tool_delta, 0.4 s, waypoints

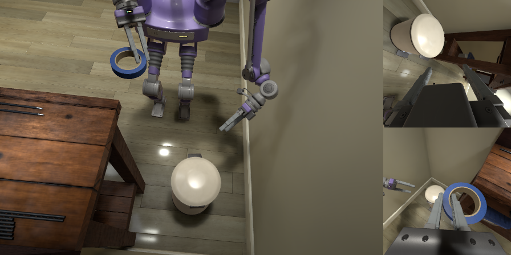R -117 503 503, 29 65 -71, -91 -4 -40, 19. L 203 831 443, -67 60 -44, -45 -80 -40, 80. Camera 1442, 6 88 47, 100 -7 0

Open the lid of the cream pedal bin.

R423496566500499500481 L507409569501499506500
